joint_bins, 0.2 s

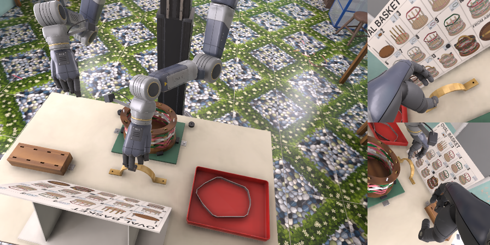R joints 72 29 -63 117 45 -91 -17, 428 -233 217, 0 1 -100, 87 49 0, 24, tips 16 20 107, 17 74 108, 6 43 74, -10 40 66, -21 39 59. L joints -14 36 -20 69 -8 -71 34, 593 0 123, 0 0 -100, -100 1 0, 32, tips 15 -23 125, 24 -70 126, 6 -70 125, -10 -40 66, -22 -39 59. Torso joints 660. Base. Camera 977 170 813, -63 -5 -77, -16 98 7

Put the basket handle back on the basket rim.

128 128 128 128 128 128 128 64 128 128 128 128 128 128 128 128 128 128 128 128 128 128 128 128 127 128 126 127 131 129 85 128 128 128 128 128 128 128 128 128 128 128 128 128 128 128 128 128 128 128
